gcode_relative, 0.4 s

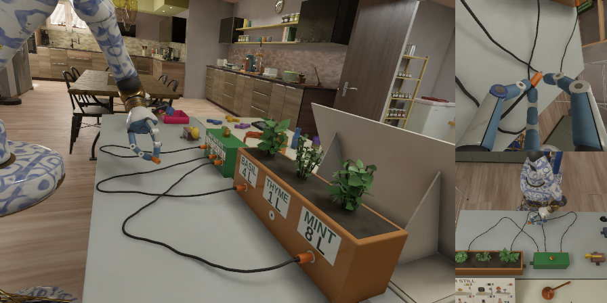R 465 38 94, 32 -64 -70, -61 -70 36, 19, tips 0 -10 147, 28 16 147, -8 8 146. Base. Camera 487 -693 376, 24 91 -33, 97 -22 11

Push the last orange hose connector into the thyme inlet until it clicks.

G91 G1 X59.9 Y-92.2 Z0.1 A0.3 B-0.4 C21.9 S3.9
